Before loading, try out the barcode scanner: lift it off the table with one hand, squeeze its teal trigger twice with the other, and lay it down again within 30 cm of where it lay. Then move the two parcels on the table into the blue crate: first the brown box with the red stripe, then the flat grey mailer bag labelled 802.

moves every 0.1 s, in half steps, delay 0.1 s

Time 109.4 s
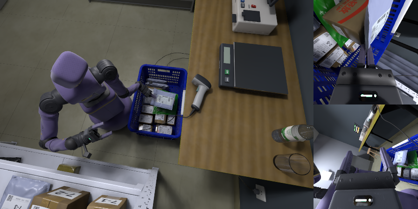C570 R436677283592489537527587458068e343707270 L490797371573556460549417474002e435731356

hold
hold
L500500500500500500521
hold
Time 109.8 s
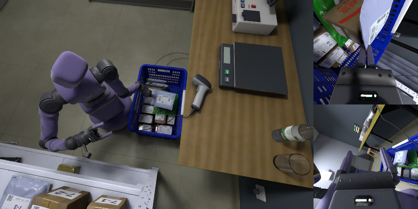C570 R436677283592489537527587458068e343707270 L490797371573556460549417474002e435731356

hold
hold
L497496503
L491492505501500502500
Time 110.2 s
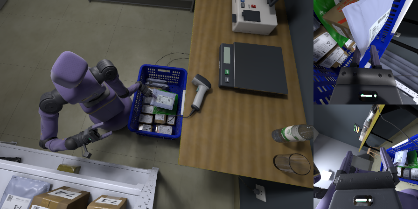C570 R436677283592489537527587459068e343707270 L490797371573556460549417473023e435732356

L482486510504500505500
L473480515504500507500
L472472517505500509508
L478462515506500511500
